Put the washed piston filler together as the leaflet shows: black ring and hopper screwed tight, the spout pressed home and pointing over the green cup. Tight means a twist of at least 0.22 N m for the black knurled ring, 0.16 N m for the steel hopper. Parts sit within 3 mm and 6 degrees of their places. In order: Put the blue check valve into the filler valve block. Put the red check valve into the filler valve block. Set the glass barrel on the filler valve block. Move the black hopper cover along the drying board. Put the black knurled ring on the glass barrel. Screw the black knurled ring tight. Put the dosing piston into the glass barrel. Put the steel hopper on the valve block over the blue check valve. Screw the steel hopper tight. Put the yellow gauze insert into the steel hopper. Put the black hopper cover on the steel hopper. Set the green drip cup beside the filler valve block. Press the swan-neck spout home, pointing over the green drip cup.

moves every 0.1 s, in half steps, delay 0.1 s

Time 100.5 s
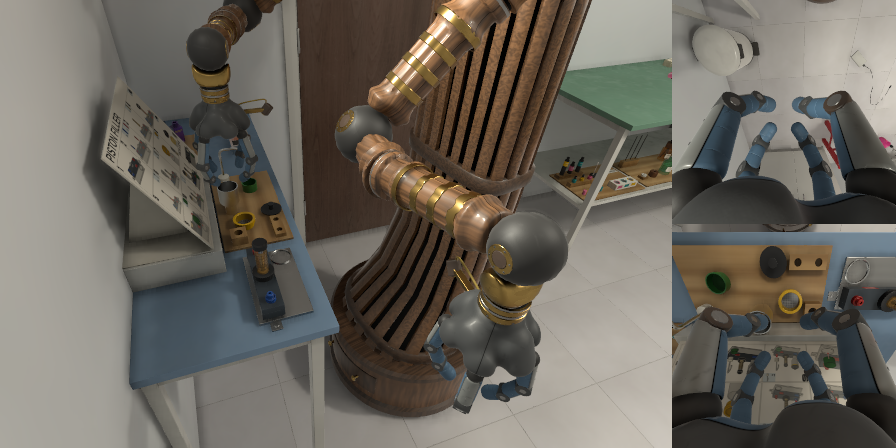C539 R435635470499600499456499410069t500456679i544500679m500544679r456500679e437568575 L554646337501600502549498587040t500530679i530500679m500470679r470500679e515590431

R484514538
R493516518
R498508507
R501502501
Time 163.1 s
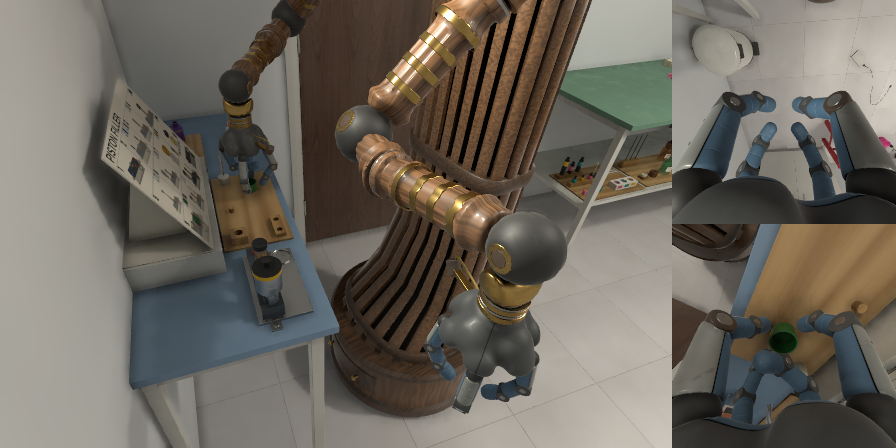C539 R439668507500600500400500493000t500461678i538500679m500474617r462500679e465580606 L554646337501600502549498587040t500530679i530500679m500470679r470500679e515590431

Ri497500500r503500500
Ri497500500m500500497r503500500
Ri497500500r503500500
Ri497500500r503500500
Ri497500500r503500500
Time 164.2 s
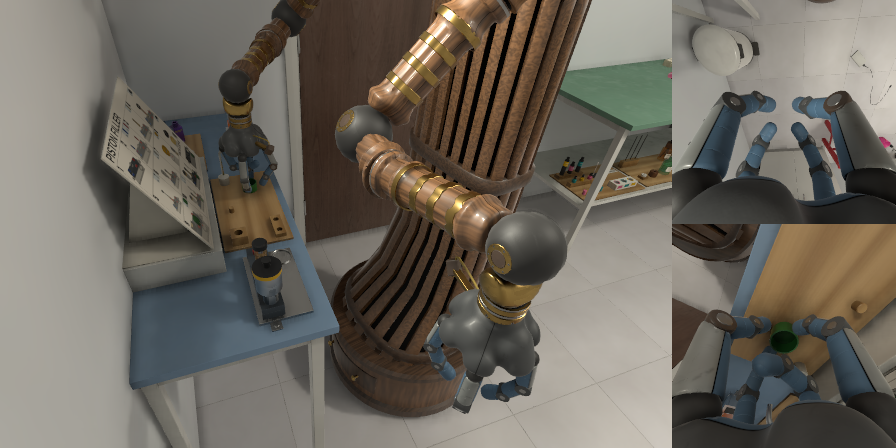C539 R439668507500600500400500493000t500461678i531500680m500474614r470500680e465580606 L554646337501600502549498587040t500530679i530500679m500470679r470500679e515590431

R503482500i497501500e490492498
R504468493r503501500e486490497
R513460473500498500500i497501500
R523460449
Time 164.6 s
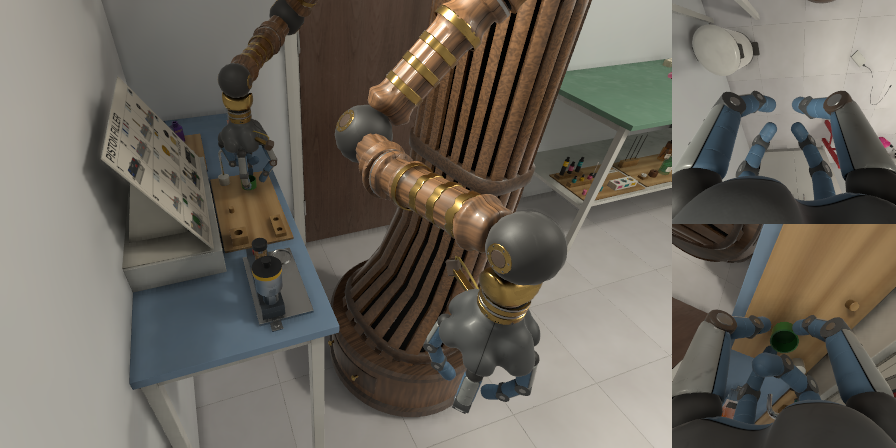C539 R439663506500600500400500492000t500461678i530501681m500474614r470501682e464579606 L554646337501600502549498587040t500530679i530500679m500470679r470500679e515590431

R535464421500494500500
R541470402500490500500
R547476393500488500500e463522399
R548480392500488500500e466520393
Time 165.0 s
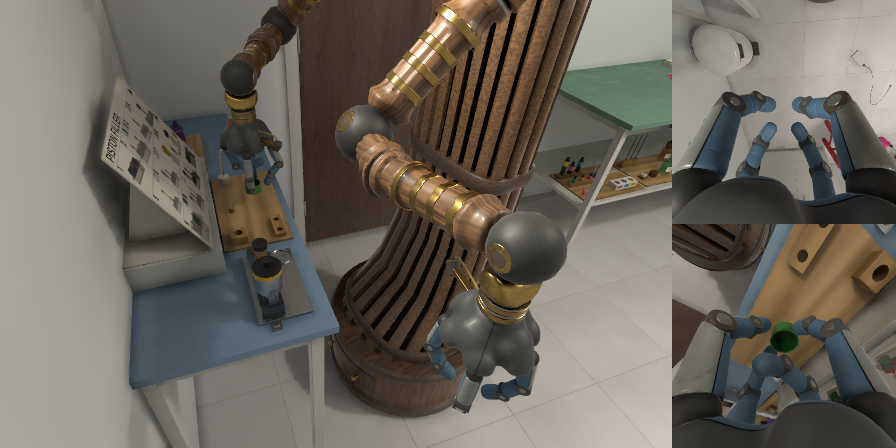C539 R445656490500600500401500488000t500461678i530501682m500474614r470501682e458583593 L554646337501600502549498587040t500530679i530500679m500470679r470500679e515590431

R550482390499488501500e473520389
R550480390499486501500e480516388
R550480393499486501500e483510388
R550482396497488500500e486504388
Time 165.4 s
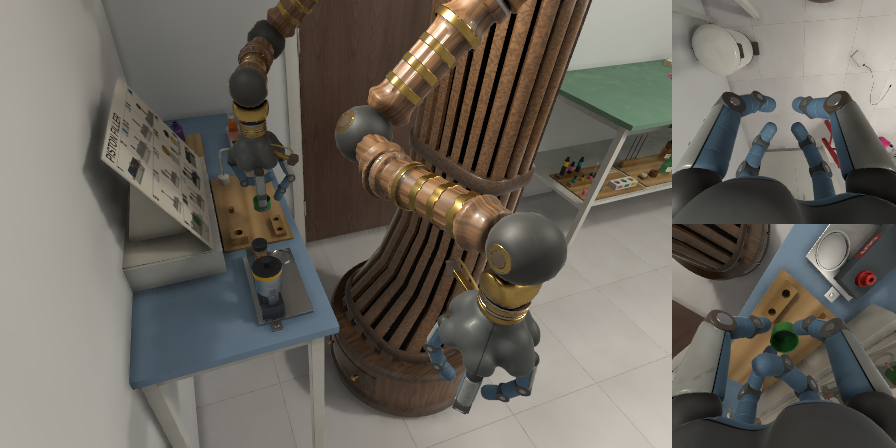C539 R457652463500600501403500477000t500461678i530501682m500474614r470501682e452587569 L554646337501600502549498587040t500530679i530500679m500470679r470500679e515590431

R545484403499488501500e490500395
R539486411499490501500e494494405
R534494428497492500500
R525500445
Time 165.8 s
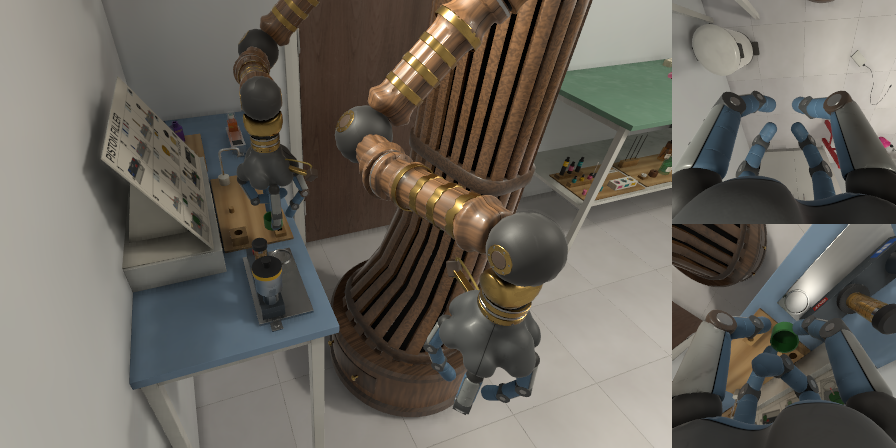C539 R466649441500600501405501469000t500461678i530501682m500474614r470501682e449587545 L554647337501600502549498587040t500530679i530500679m500470679r470500679e515590432

R515506466497498500500
R507510485
R501508496
R501502501
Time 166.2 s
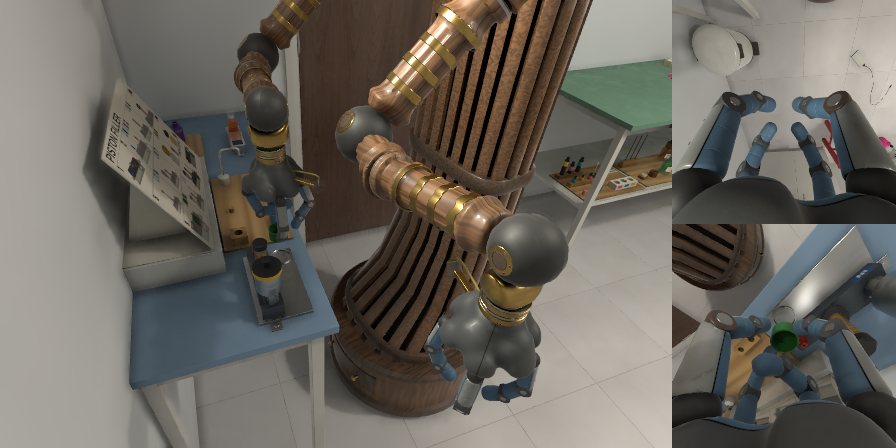C539 R469651434501600501405501467000t500461678i530501682m500474614r470501682e451587536 L554647337501600502549498587040t500530679i530500679m500470679r470500679e515590431

hold
hold
hold
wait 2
R499498504
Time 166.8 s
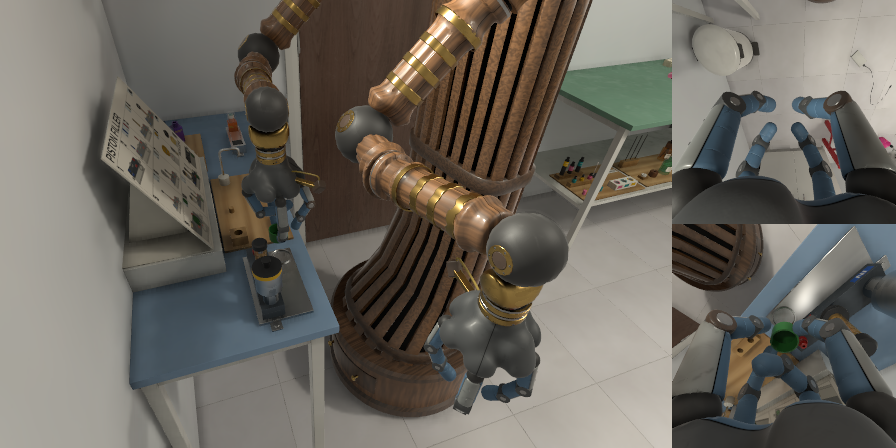C539 R469651434500600500405500468000t500461678i530501682m500474614r470501682e451587537 L554647337501600502549498587040t500530679i530500679m500470679r470500679e515590431

hold
hold
hold
R503516503
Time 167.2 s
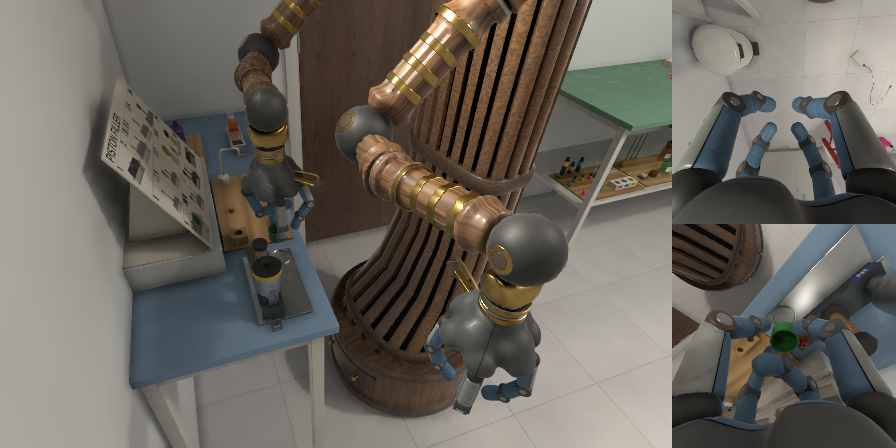C539 R469651435500600500405500468000t500461678i530501682m500474614r470501682e451587537 L554647337501600502549498587040t500530679i530500679m500470679r470500679e515590431

R503532503e504504499
R504546501e507506499
R501552501
R501546501499500499500
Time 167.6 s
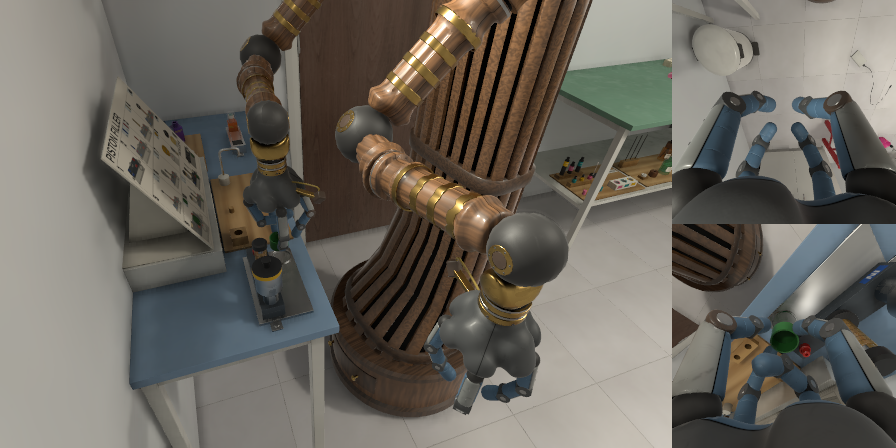C539 R470659435501600500405501468000t500461678i530501682m500474614r470501682e452588537 L554647337501600502549498587040t500530679i530500679m500470679r470500679e515590431

R500536503
R501526501500500500500
R501518501
R501510501
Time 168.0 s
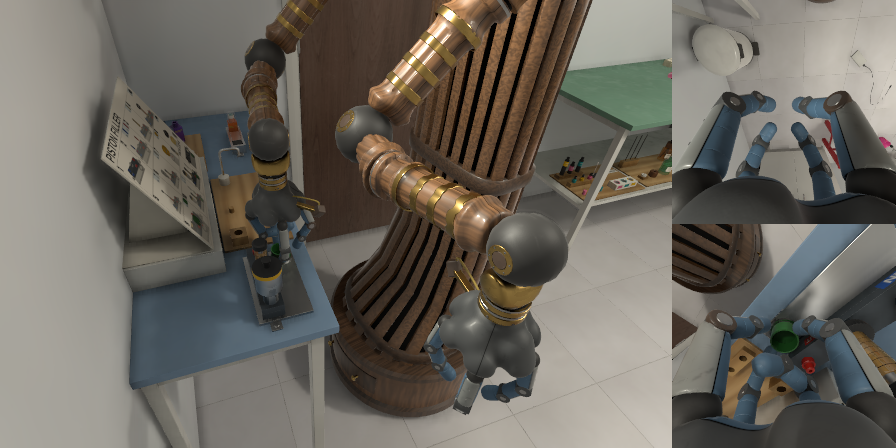C539 R470667435501600501405501468000t500461678i530501682m500474614r470501682e455591538 L554647337501600502549498587040t500530679i530500679m500470679r470500679e515590431

hold
hold
Ri503500500r497500500
Rr496500500
Ri503500500
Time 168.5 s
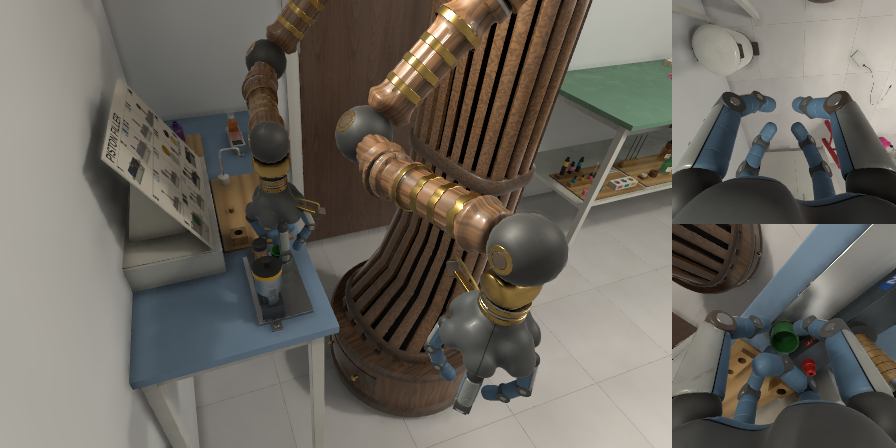C539 R470668435501600500405501468000t500461678i531501682m500474614r469501682e455591538 L554647337501600502549498587040t500530679i530500679m500470679r470500679e515590431

Ri503500500r497500500
Ri503499500r497499500
Ri503499500r497499500
Ri503499500r497499500
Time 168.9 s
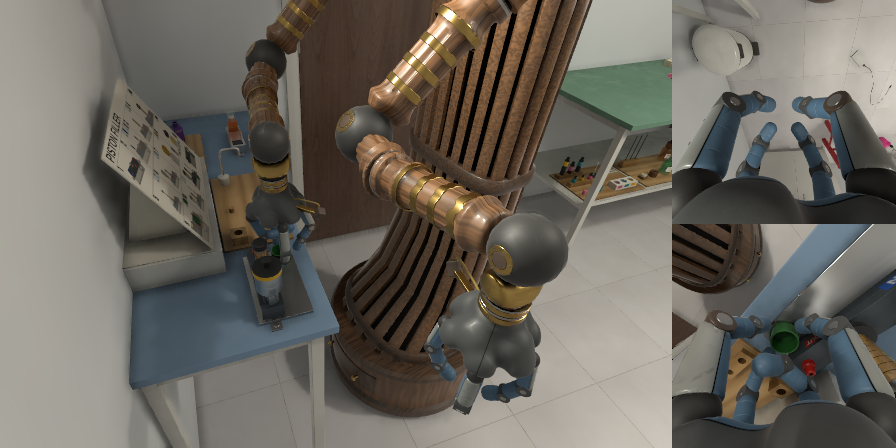C539 R470668435501600500405501468000t500461678i535501681m500474614r465501682e455591538 L554647337501600502549498587040t500530679i530500679m500470679r470500679e515590431

Ri503500500r497500500
Ri503500500r497500500
Ri503500500r497500500
Ri503500499r497500499
Ri502500499r499500499
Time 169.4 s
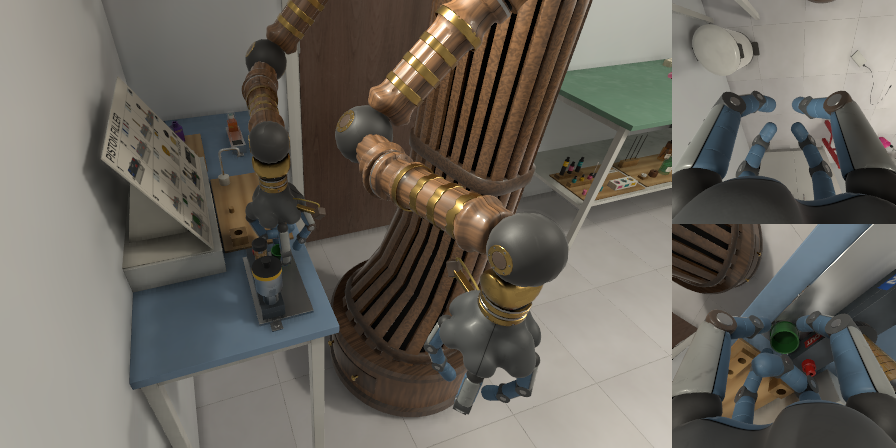C539 R470668435501600500405501468000t500461678i538500681m500474614r461500682e455591538 L554647337501600502549498587040t500530679i530500679m500470679r470500679e515590431

R500496503i500500499
R500480503i498500499r502500499
R501462501i498500499r502500499e486488497
R501444501i498500499e480482494
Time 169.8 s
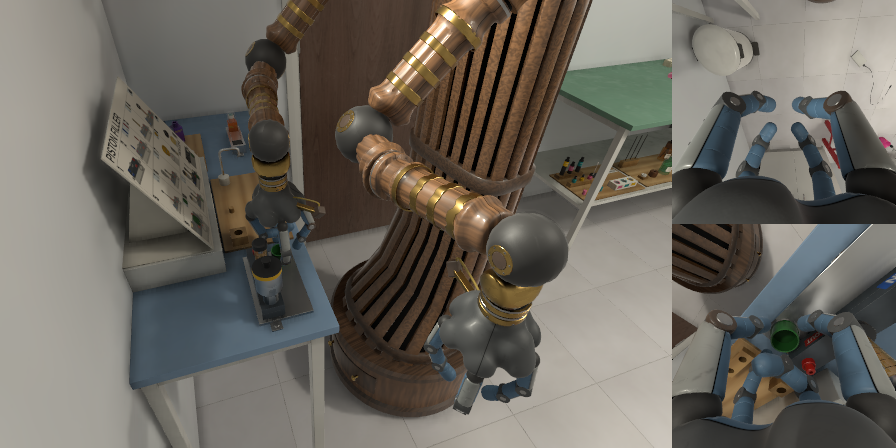C539 R469667435501600500405501468000t500461678i540500680m500474614r460500681e455591538 L554647337501600502549498587040t500530679i530500679m500470679r470500679e515590431

R501432501i499500499r501500499e480482494
R501434501r501500499e482484493
R503446503e486486491
R501470501
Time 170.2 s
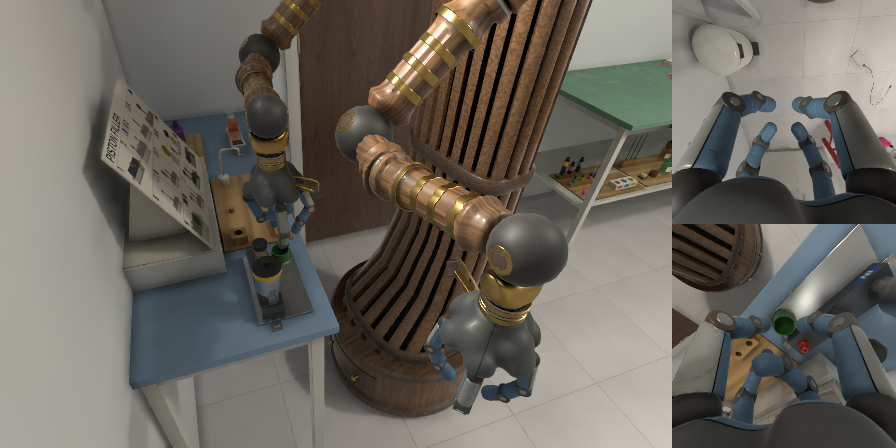C539 R470653435501600500405501467000t500461679i537500679m500474614r462500679e451587537 L554647337501600502549498587040t500530679i530500679m500470679r470500679e515590431

hold
R500500503
hold
R499498504t500502500i497500500m500515534r503500500
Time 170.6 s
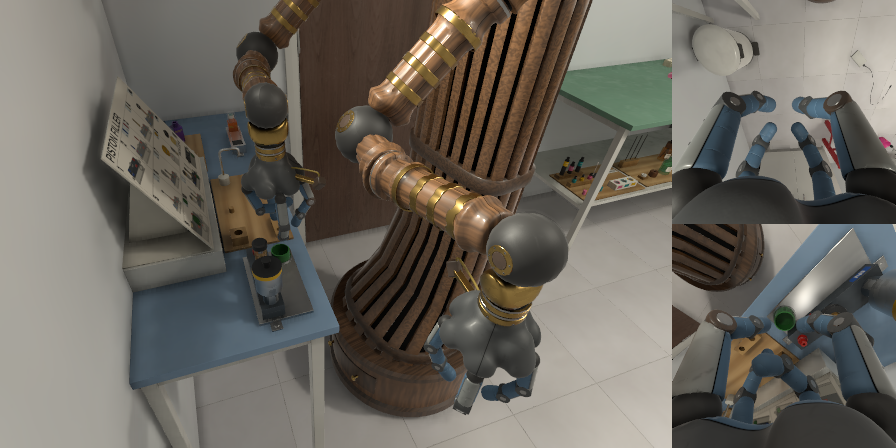C539 R469649435501600500405501468000t500461678i537500679m500474613r463500679e450586537 L554647337501600502549498587040t500530679i530500679m500470679r470500679e515590431

R493496515500502500500t500508501i491500500m500553566r506500500
R483494531500506500500t500512500i493500500m500552560
R470490552500512500500t500505500i494500500r506500500
R458486569500518500500t500505500i495500500r506500500e498504569
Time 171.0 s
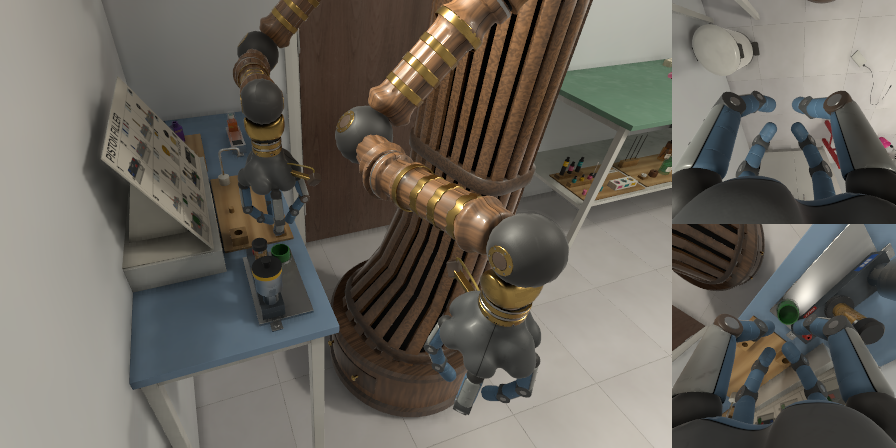C539 R467648439501600500404501471027t500470679i531500679m500517675r468500679e450587540 L554647337501600502549498587040t500530679i530500679m500470679r470500679e515590431

R448484584500524500500t500503499i495500498m500501500r505500498e500502583
R441484594500528500500t500509496i487500494m500489495r512500494e507502591
R439484598500530500500t500501500i499500500m500501501r501500500e513500591
R439482598503530500500m500504502e497480589
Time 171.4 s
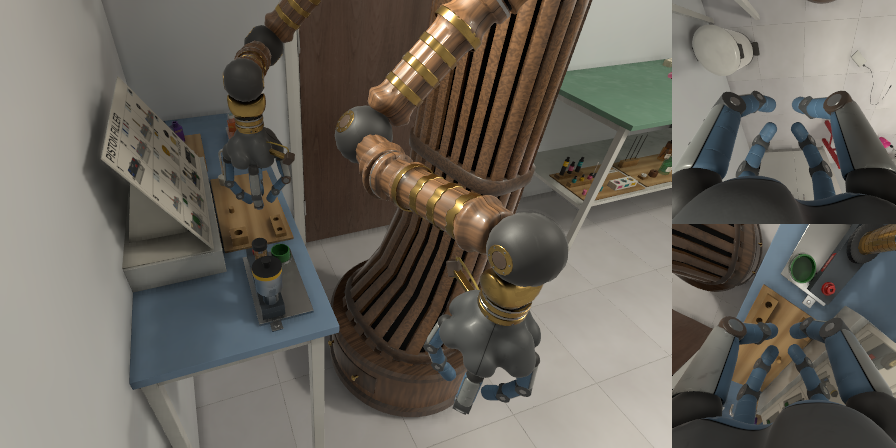C539 R454645458501600499401501489024t500476677i522500676m500520676r477500676e451588559 L554646337501600502549498587040t500530679i530500679m500470679r470500679e515590431

R438482597503530500500e486464589
R438482597503530500500m500504501r498500501e497470586
R439482598503530500500e516484582
R439482598503530500500e524488577
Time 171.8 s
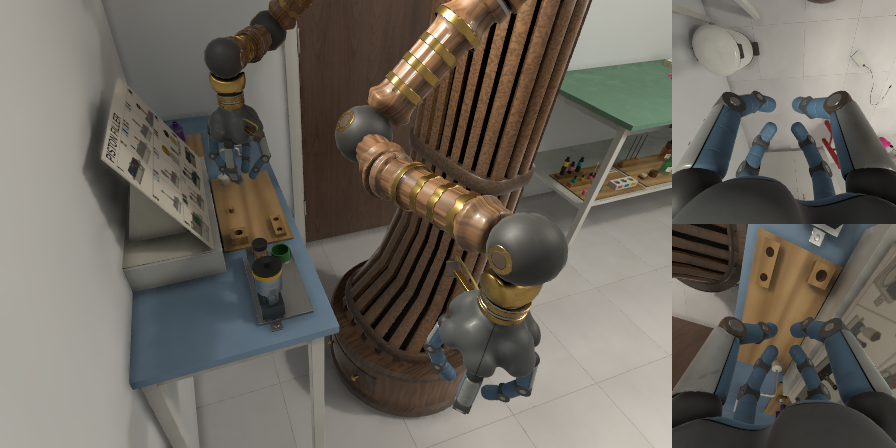C539 R441641479501600499401501513033t500473679i526500679m500526679r473500679e452583580 L554647337501600502549498587040t500530679i530500679m500470679r470500679e515590431

R439482595501530501500e526488573
R441484594501530501500e526486567
R445486587500526500500e525488554
R451488576501520499500e521488544
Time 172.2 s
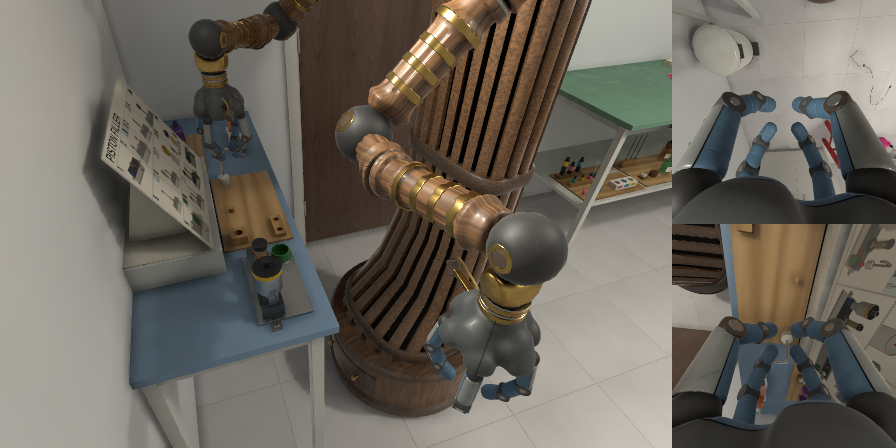C539 R429638498500600499405500532034t500473679i526500679m500527679r473500679e459581598 L554646337501600502549498587040t500530679i530500679m500470679r470500679e515590431

R462496562503514500500e514488534
R471502548501508501500
R483508531501504501500
R493510515
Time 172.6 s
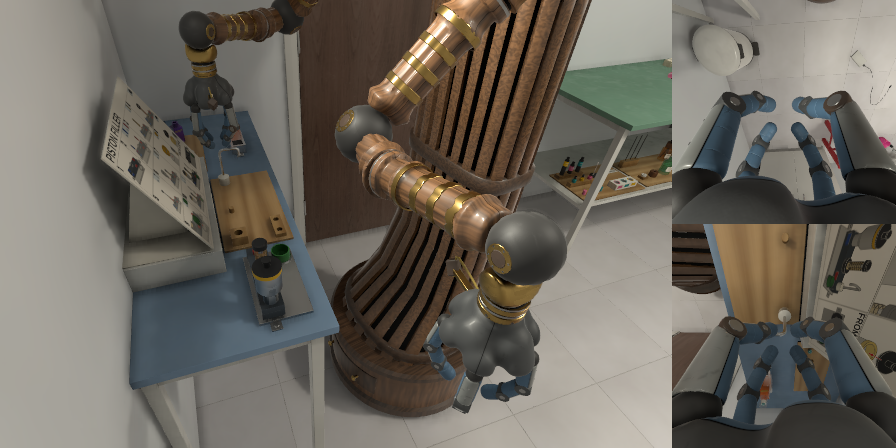C539 R419637513500600499410501543034t500473679i526500679m500527679r473500679e464578607 L554646337501600502549498587040t500530679i530500679m500470679r470500679e515590431

R500506506
hold
hold
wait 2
R503498497
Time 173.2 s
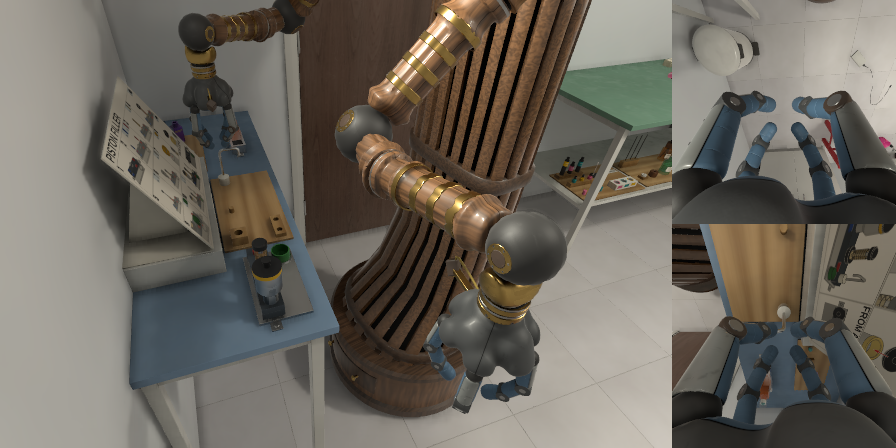C539 R418639515500600500410500544034t500473679i526500679m500527679r473500679e465578608 L554646337501600502549498587040t500530679i530500679m500470679r470500679e515590431

hold
hold
hold
R504516499
R504536499
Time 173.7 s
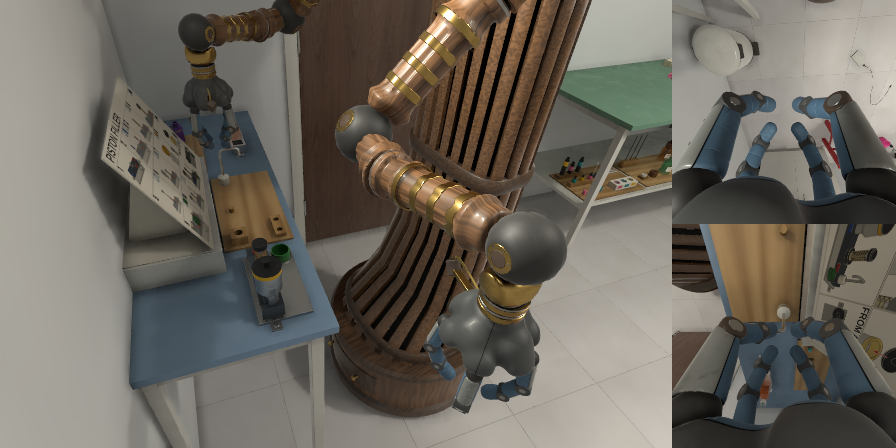C539 R418639515500600500410500544034t500473679i526500679m500527679r473500679e464578608 L554646337501600502549498587040t500530679i530500679m500470679r470500679e515590431

R501552499
R500558500e509512494
R503552500e506510494
R503540500e506510494
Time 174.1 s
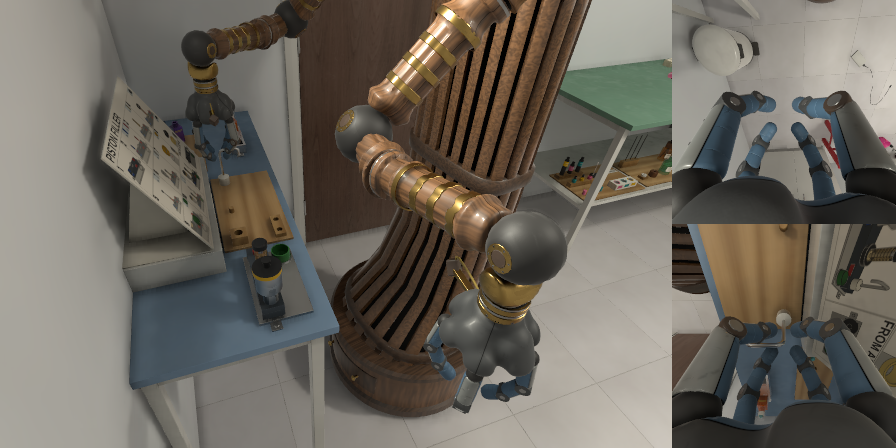C539 R418650514500600500410500544034t500473679i526500679m500527679r473500679e467581607 L554646337501600502549498587040t500530679i530500679m500470679r470500679e515590431

R503530500
R503522500
hold
R503502500
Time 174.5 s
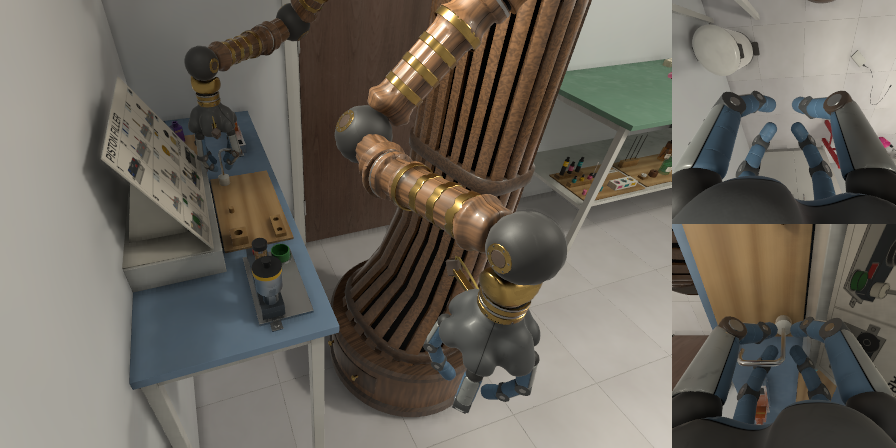C539 R418657514500600500410500544034t500473679i526500679m500527679r473500679e468583606 L554646337501600502549498587040t500530679i530500679m500470679r470500679e515591431

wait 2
Rt500503500i497500500m500497500r503500500
Rt500505500i495500500m500495500r505500500
Rt500505500i495500500m500495500
Rt500505500i495500500m500495500r505500500
